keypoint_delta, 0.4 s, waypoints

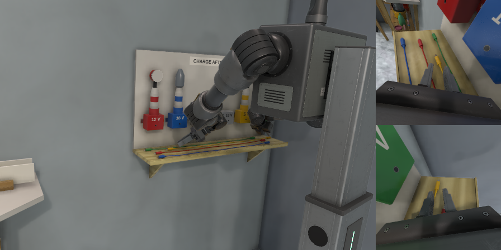R 479 406 1732, 50 59 63, 78 1 -62, 22. L -9 408 1427, -81 59 -5, -6 0 100, 25. Base. Camera 446, 1 22 98, 100 -6 0

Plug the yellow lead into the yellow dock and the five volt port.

R520525534 L459525499501499498501499498 B500500500
